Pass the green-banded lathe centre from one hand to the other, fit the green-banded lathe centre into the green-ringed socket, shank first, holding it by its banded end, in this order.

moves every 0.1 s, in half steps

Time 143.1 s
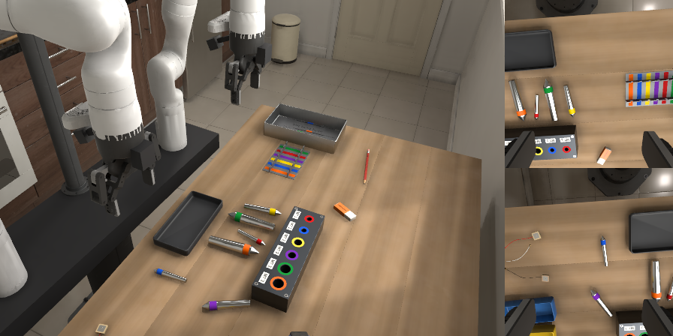C538 R451623384500600500547500588085e373533385 L500614465500600500547500588085e466535536

L500500500500500500497
L502508494
L504522485500498500489
L505548469500496500500
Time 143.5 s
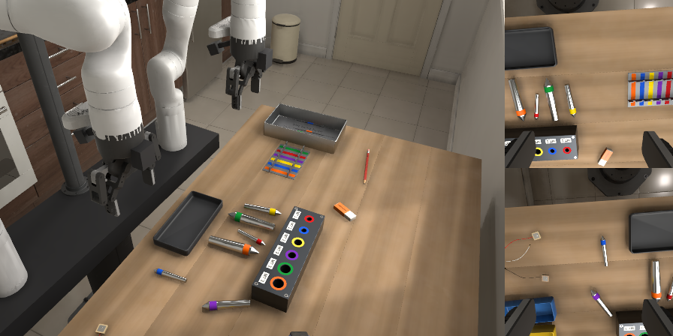C538 R451623384500600500547500588085e373533385 L501618462500600500546500589085e468535534

L510570453500494500480
L512584444500494500500
L514588441500494500487
L511588438498492499500
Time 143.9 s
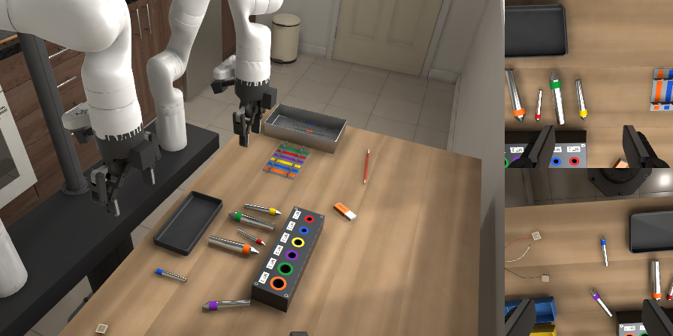C538 R451623384500600500547500588085e373533385 L503634451499600501543500590058e479541524

L514590438498492499490
L512590440498494499500
L514590438498494499493
L512588444498494499500
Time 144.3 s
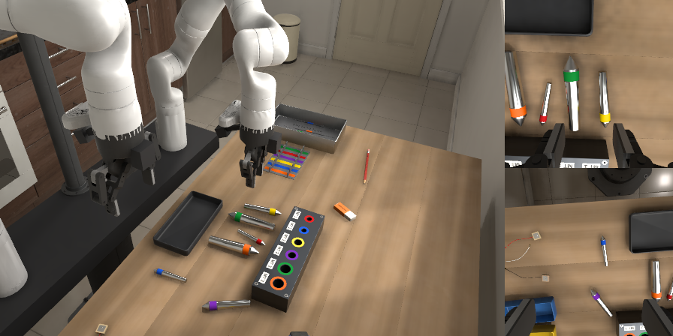C538 R451623384500600500547500588085e373533385 L507656436499600501537500593042e489550510

L509586452498494499500
L508574466
L503552482498498499500
L504528495
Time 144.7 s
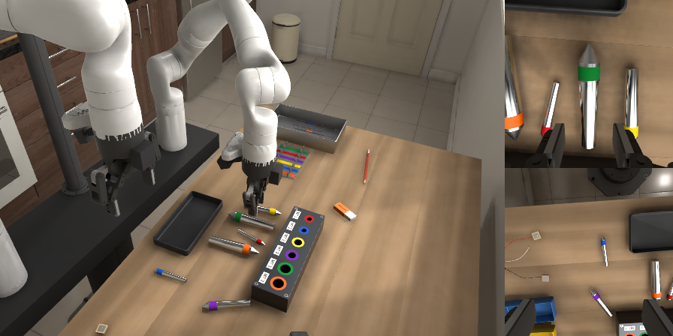C538 R451623384500600500547500588085e373533385 L508671430499600501534500594042e494558500

hold
L500500500
L500498500
hold
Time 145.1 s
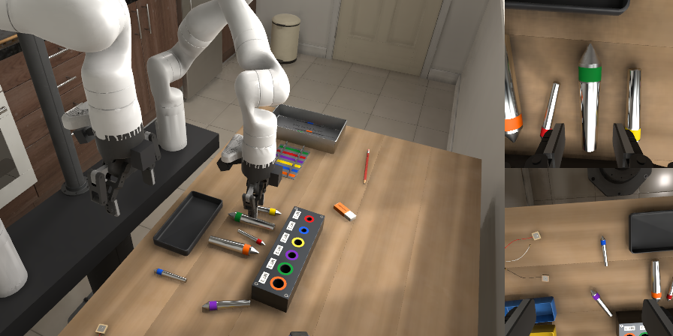C538 R451623384500600500547500588085e373533385 L508671430500600500534500594042e494558500

L500508500
L502522501
L500538503
L500548503
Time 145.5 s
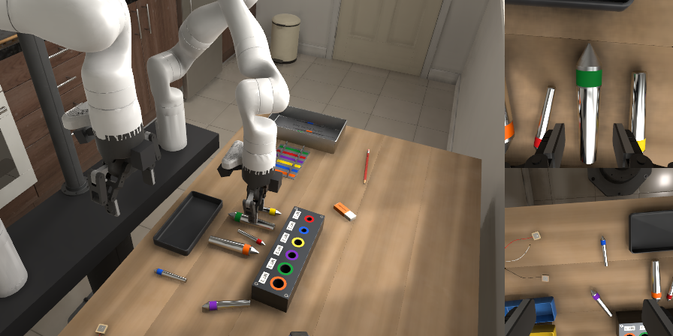C538 R451623384500600500547500588085e373533385 L508677431500600500534500594042e495560499

L500544500
L500534500500502500500
L498518499
hold
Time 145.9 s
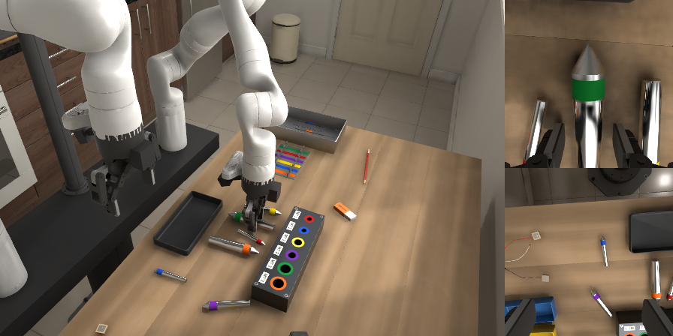C538 R451623384500600500547500588085e373533385 L508684431500600500535500594042e497563497

hold
L500498500498500499460
L500498500500500500460
L500500500500500500460
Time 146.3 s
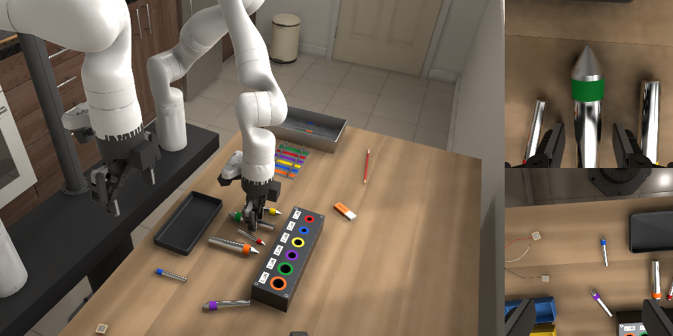C538 R451623384500600500547500588085e373533385 L508683431500600500535500594037e497563497

hold
L500500500500500500469
hold
hold
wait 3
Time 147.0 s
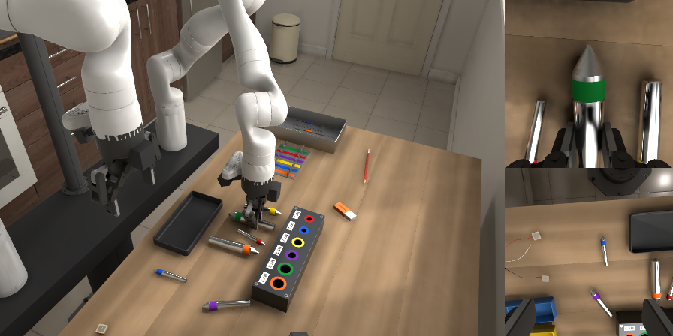C538 R451623384500600500547500588085e373533385 L508683431500600500535500594022e497563497

R506502502501502498500 L500486500
R516502505505502496495 L500472500500498500500
R528506506509504494500 L500446497498494503500
R538508509512508491492 L498430499497488508500
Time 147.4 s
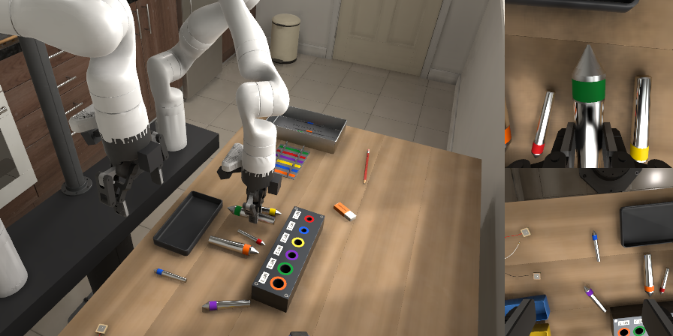C538 R456624385503600505550494587085e375533383 L508676431498600499532502595022e496561499

R542508511514508488500 L501424498496478512500
R544506511514508488490 L501432498494470518500
R544510511514508488500 L502448494493468520500
R546508512514508488496 L507464490493468520500
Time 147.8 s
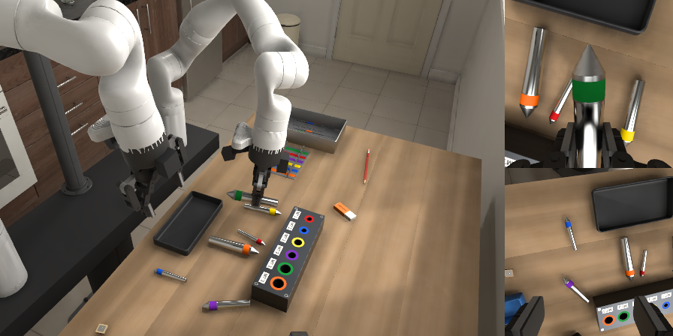C538 R466626388512598515554481582072e378534379 L508662430487599492509509599022e496557506

R544506511514508488500 L508478486495468521500
R544508511514508488497 L512486484493468520500
R544508511514508488500 L509490484492468521500
R543508512514508488496 L509488484492468521500
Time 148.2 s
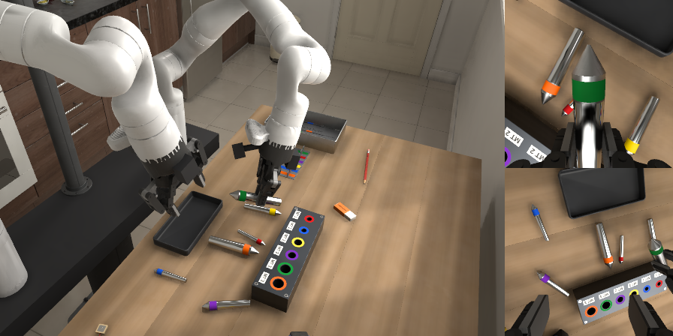C538 R476627390522595524557468576065e381536375 L510659426475595482483513598022e501559509

R544508511515508486500 L510488483493468520500
R545508513515508486497 L510488483491468518500
R544508511514508488500 L510488483491468518500
R544506511514508488496 L511488486493468520500
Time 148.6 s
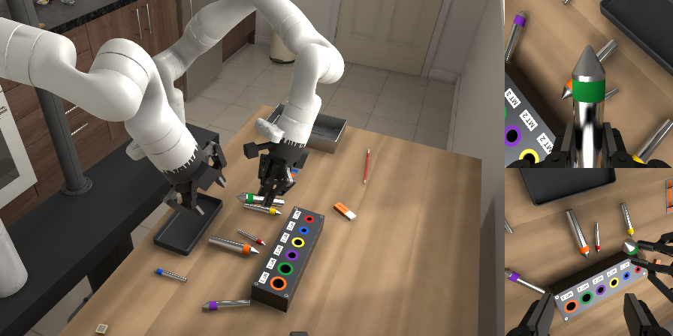C538 R486629393532589532558455568057e384537371 L513657422467590470457515589022e505561513

R543508509514508488500 L510488483493468520500
R544508511514508488497 L512488484493468520500
R545506513514508488500 L512488484491468518500
R544506511514508488496 L512488484491468518500
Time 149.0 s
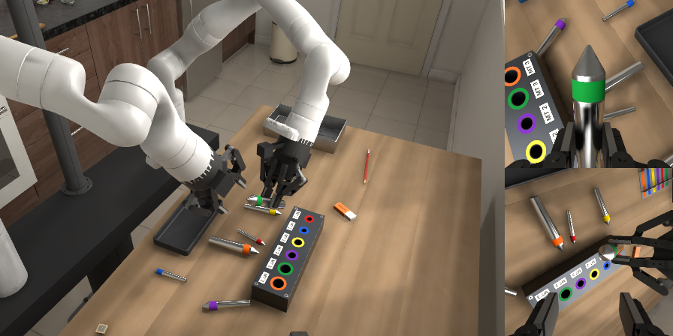C538 R496631396541582539557443559050e388540365 L515655419464582456435511575022e508562518

R543508509514508488500 L509488484493468520500
R543508509514508488500 L509488484493468520500
R537506510513506490500 L511488486491468518500
R530504507510504493500 L511488486491470518500
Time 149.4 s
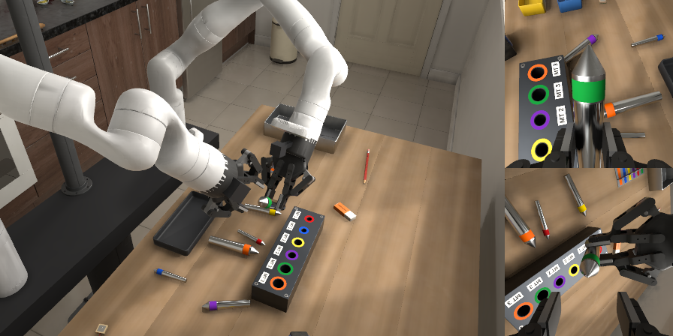C538 R505632398549575545556434550048e392544359 L518653415465574443417504556022e510562523

R518502503506504495500 L508488489495476514500
R506500502502502497497 L505494494496484509500
R500498503501500498497 L502494497
L503498500499498502500
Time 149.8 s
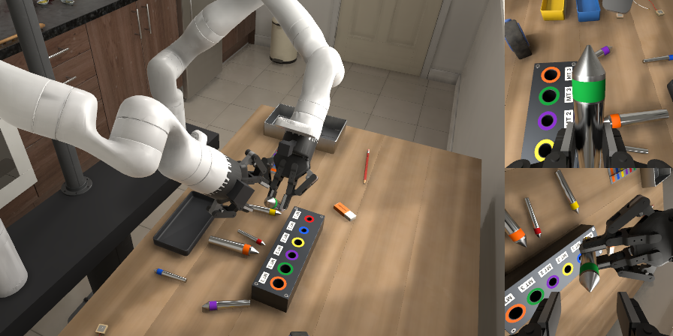C538 R506632398551573546555432548046e393545357 L519652413467571438412500547022e511562526

hold
hold
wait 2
R505508506497500500500
R513516512
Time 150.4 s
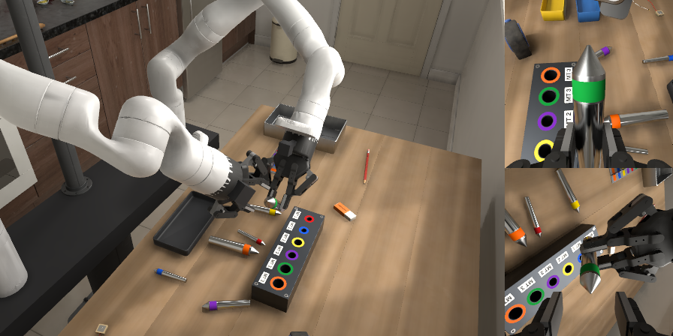C538 R507634399551573545555432549045e393545358 L519652413467571438412500547022e511562526

R520526520496500502500
R526534519
R527538525
R525536521
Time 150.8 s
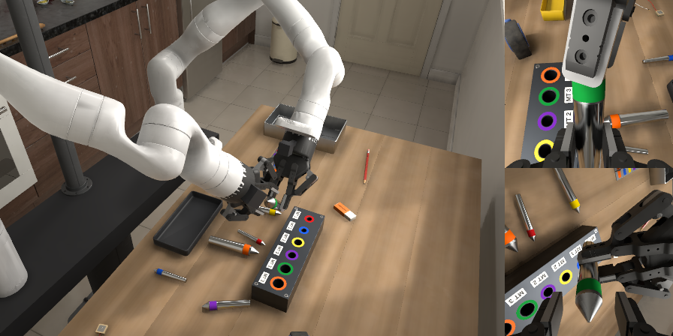C538 R513641404550575544556433549045e401548358 L519652413467571438412500547022e511562526

R518526516
R512516511
R505508504
hold
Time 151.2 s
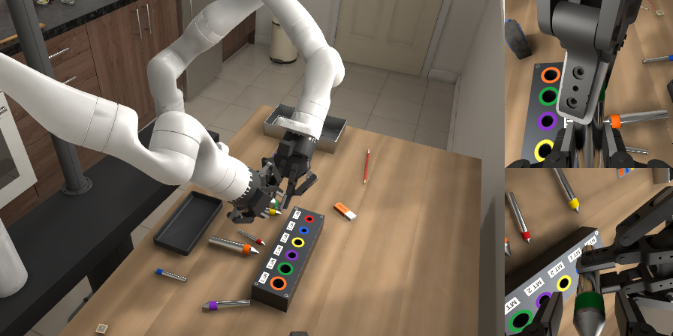C538 R515645406550575544556433549045e405550358 L519652413467571438412500547022e511562526

hold
R500498500499500502460
R500500500499500502460
R500500500500500500460
